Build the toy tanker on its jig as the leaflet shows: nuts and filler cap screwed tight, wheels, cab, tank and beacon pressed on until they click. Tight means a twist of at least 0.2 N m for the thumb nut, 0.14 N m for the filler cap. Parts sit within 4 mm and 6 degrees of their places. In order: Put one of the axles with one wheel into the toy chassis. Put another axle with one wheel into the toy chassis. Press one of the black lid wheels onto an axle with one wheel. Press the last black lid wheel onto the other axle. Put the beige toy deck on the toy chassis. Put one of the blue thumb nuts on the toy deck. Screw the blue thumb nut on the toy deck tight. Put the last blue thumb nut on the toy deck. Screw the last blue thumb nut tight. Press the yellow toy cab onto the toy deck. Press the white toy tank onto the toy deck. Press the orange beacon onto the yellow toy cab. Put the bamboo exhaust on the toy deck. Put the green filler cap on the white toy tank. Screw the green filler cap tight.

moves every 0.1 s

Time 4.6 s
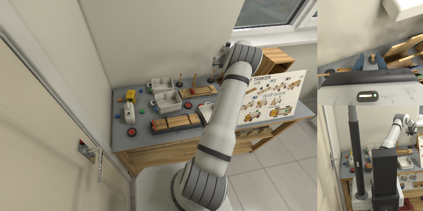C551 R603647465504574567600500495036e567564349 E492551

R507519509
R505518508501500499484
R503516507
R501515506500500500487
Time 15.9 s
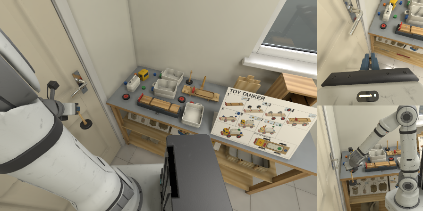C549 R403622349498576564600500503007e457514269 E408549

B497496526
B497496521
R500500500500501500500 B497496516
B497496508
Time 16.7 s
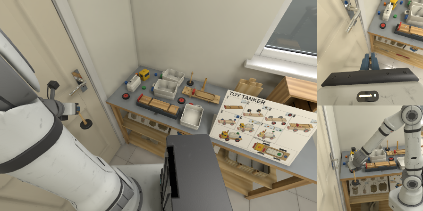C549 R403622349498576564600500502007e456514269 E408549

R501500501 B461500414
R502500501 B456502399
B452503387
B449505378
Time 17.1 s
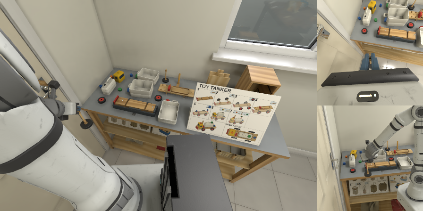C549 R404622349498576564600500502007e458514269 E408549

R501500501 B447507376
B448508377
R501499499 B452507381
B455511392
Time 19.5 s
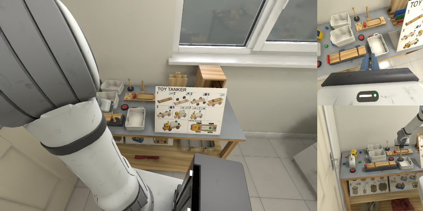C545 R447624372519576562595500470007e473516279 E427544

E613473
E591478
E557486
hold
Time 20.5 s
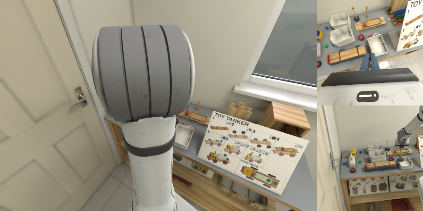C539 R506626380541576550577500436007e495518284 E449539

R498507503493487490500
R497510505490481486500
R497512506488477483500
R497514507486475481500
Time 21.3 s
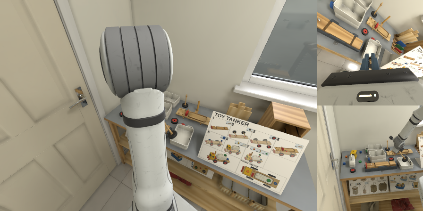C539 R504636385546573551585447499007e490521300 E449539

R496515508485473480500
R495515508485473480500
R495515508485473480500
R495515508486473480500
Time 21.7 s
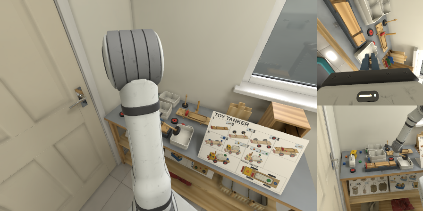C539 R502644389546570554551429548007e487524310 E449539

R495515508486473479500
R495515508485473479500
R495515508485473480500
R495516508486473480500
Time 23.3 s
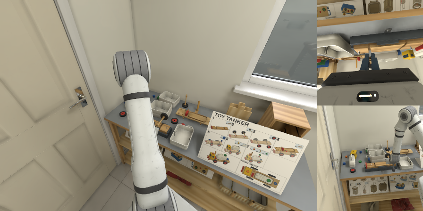C539 R494671401534567566412498547007e480541340 E449539

R500503500500500499500
hold
R500500500
hold
hold
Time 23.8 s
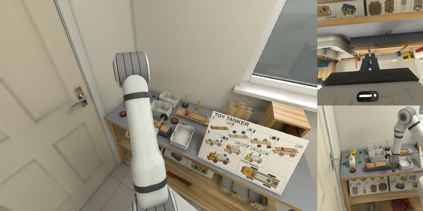C539 R494672401535567566412499547007e479542341 E449539

hold
R500507499
R501513498499500500500
R501515498
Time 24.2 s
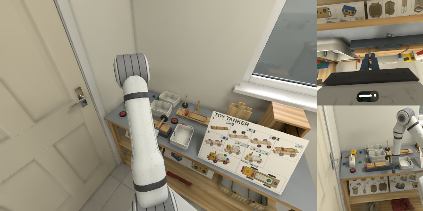C539 R494676400535567565412500547007e479544343 E449539

R501513498
R500511499
R500508500
R500504500
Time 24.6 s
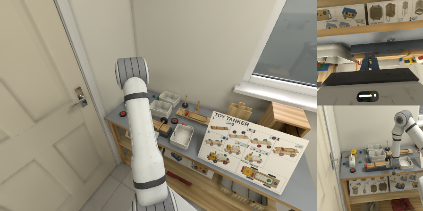C539 R494680400535567565412500547007e478548347 E449539

hold
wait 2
R500502501501501500500
R500504501
R500505501
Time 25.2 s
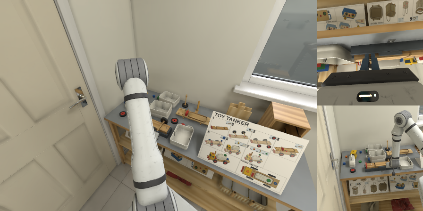C539 R494681400535567565412499548007e477550349 E449539

R501505500
R501505499
R500505500
R499503500
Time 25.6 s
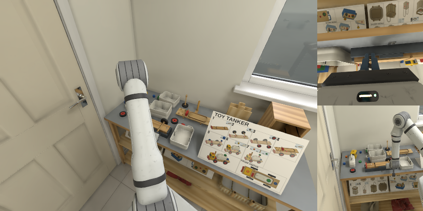C539 R495683400535567565412499548007e477552350 E449539

hold
R500500499500500501500
hold
hold
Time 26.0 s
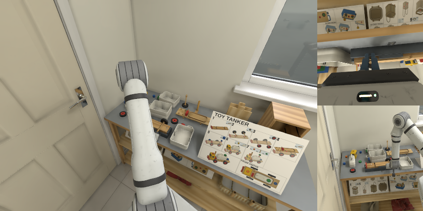C539 R494684400535567566412499548007e477552351 E449539

R500501500500500500513
hold
hold
hold
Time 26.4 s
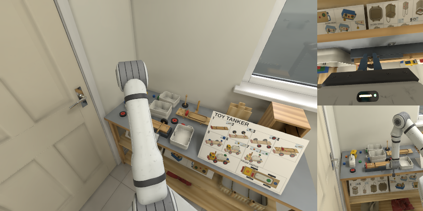C539 R494684400535567566412499548019e477552351 E449539

hold
hold
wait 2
R495491491500501501500
R492481485501504503504
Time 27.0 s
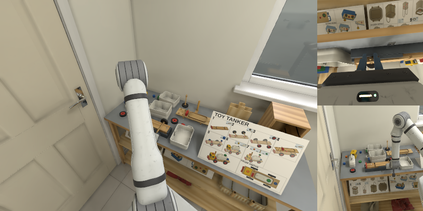C539 R494683398535567565413498548020e476551349 E449539

R499471499506512510500
R511466520510521518506
R519464534512526522500
R522464538513527523503
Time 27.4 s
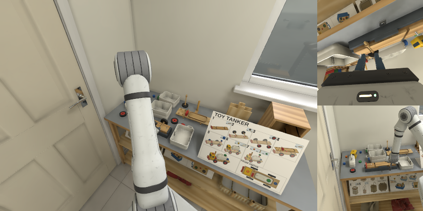C539 R497669405537567564432472568027e481541339 E449539

R522465540514528524500
R523467541514528523503
R524471541514528523500
R524475541515528523500
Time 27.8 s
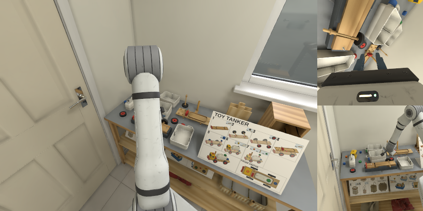C539 R507654423539568562481441578033e490537336 E449539

R525481541515528522500
R526486541515528521503
R527492542516528521500
R529497542516527522500
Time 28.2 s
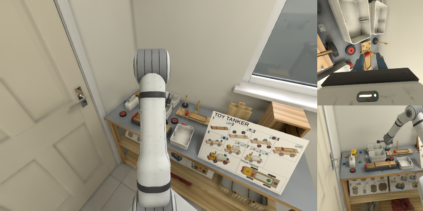C539 R518648441543568559534427559036e495541342 E449539

R530502542516527522500
R530505542516528521500
R530509542516528520500
R531511543517528520500
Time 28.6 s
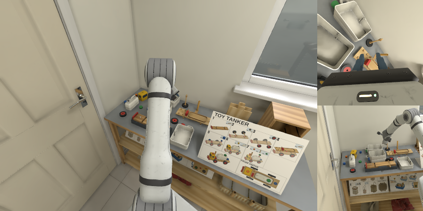C539 R531650459545569557575436519036e501552353 E449539

R531510542517528520500
R530508540517528520500
R528506536517527520500
R526503532516526518500
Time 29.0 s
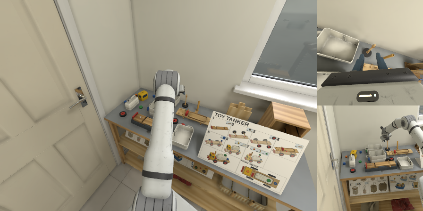C539 R544653477547569555588465470036e507568364 E449539

R522496523515524516500
R517490513513521514500
R512485503511517512500
R508485498509514509500
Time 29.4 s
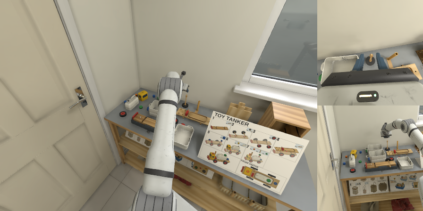C539 R552650484548570553578493438036e510575367 E449539

R507495498505509505500
R505506501502504502500
R503509502
R501504501
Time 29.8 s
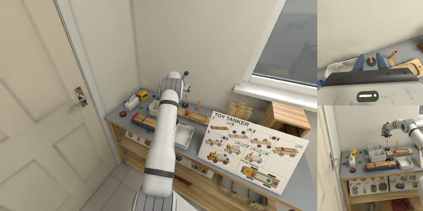C539 R554650484549570552573500431036e511576367 E449539

R501500500
hold
hold
hold
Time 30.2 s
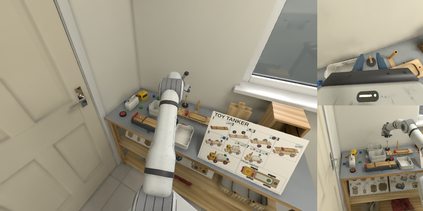C539 R554650484549569552573500431036e511576367 E449539

R501508503500500500494
R503515505500499500488
R504519506
R505517506500500500488
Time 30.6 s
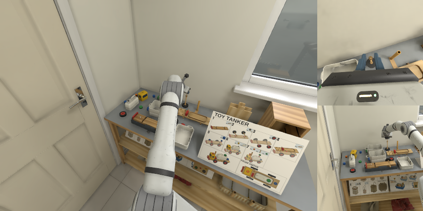C539 R556657486549570553573500432021e512581369 E449539

R504516505
R503514504
R503510503
R502507502
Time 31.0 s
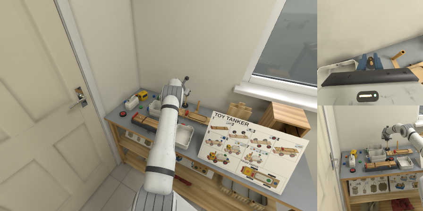C539 R557662488549570552573500432021e513587371 E449539

R501504502
R500501501501500500479
hold
R500499499500500500500
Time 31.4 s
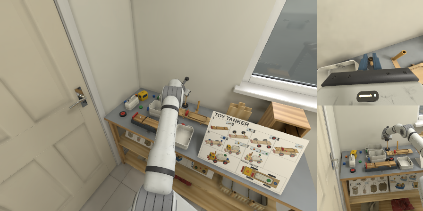C539 R557663488549569553573501432015e513588372 E449539

hold
R500500500
hold
hold
hold
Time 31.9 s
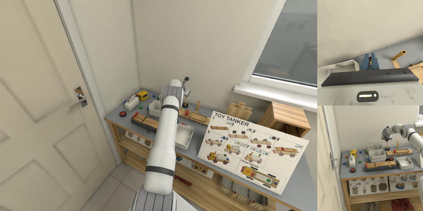C539 R557663488549569553573500432007e513588372 E449539

R498486499500499499500
R495471496498496497500
R485463487492488490500
R474466478486481484500
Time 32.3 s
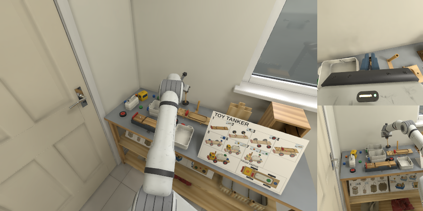C539 R552651484550568554581487442007e511579368 E449539

R466469473482477481500
R463473470480475479500
R460479468480473479500
R457485467480473479500
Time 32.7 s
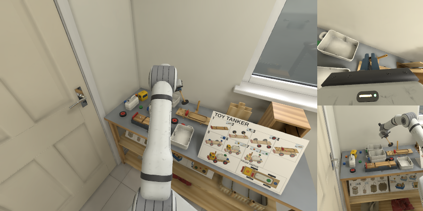C539 R536640471550567554585449484007e503559359 E449539

R455489466480472479500
R454493465480472480500
R453496464481472480500
R452498465482472480500
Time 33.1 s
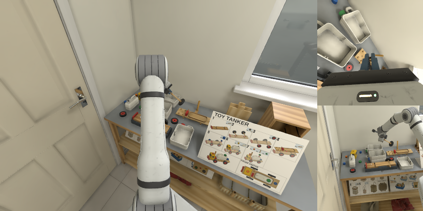C539 R518638458549567556565430528007e493547348 E449539

R452499465482471480500
R452500465483471480500
R453502466484470479500
R454505468485470479500
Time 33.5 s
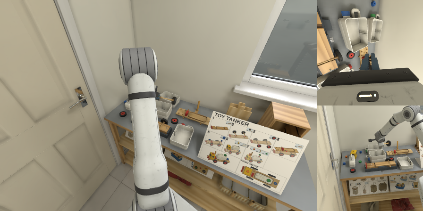C539 R495638441544566561514428568007e485539338 E449539

R457511469485470479500
R460516471484470479500
R463522474484471479500
R466529476485472478500
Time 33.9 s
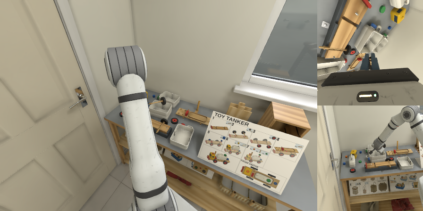C539 R478646428538567564460450577007e478536333 E449539

R471536479485472478500
R475539481485474480500
R479539484486476482500
R482536487488479484500
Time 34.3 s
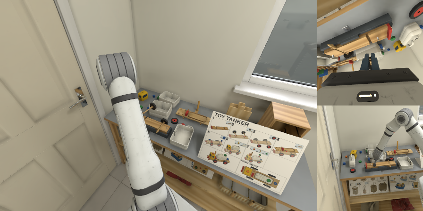C539 R468663420534570563422483560007e469542337 E449539

R486532489490484487500
R490527492493488491500
R495521495496493495500
R498516497498497497500
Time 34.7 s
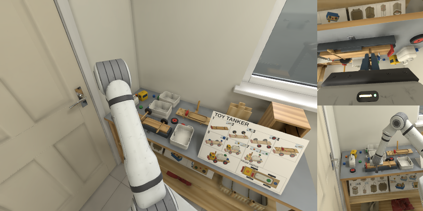C539 R464673417533571562413498549007e464549342 E449539

R499509499499499499500
R500504500
hold
hold
hold
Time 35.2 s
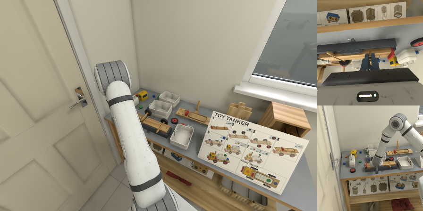C539 R464676417533572561412499548007e463550344 E449539

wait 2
R499501500
R499503500
R499504500500501499500
R500505500
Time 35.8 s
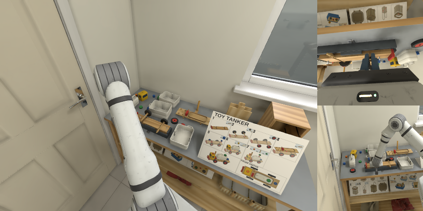C539 R463677417534572561413500549007e462551344 E449539

R500505500500500500500
R500504500
R500504500
R500505500
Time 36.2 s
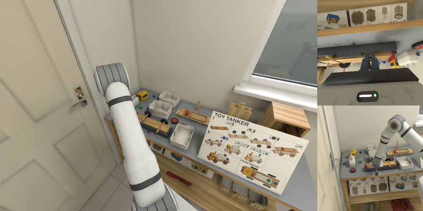C539 R463679417534572561413500549007e462553346 E449539

R500505500
R500505500
R500505500
R500505500
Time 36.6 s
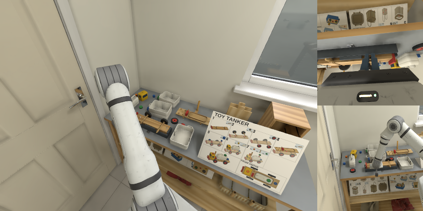C539 R463682417534572561413500549007e461555347 E449539

R500505500
R500505500
R500503500
R500501500
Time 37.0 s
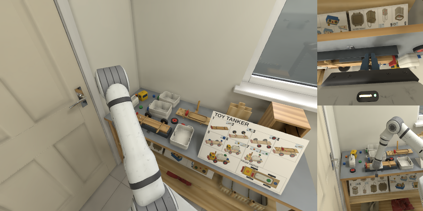C539 R463683417534572561413500549007e461556348 E449539

R500500500
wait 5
R500500500500500500513
hold
hold
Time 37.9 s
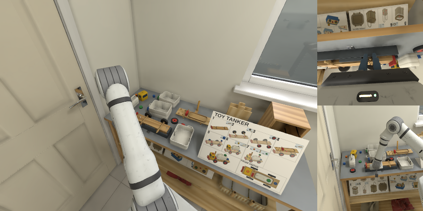C539 R463683417534572561413500549018e461556348 E449539

hold
hold
hold
R496492490500500501503
R492486480501502503526
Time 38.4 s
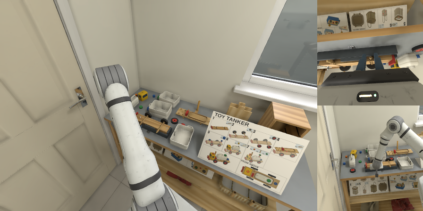C539 R462681414533572561413499549027e460555346 E449539

R494484476504509511500
R499487477507518519535
R501490483508523523500
R500493490509524524527
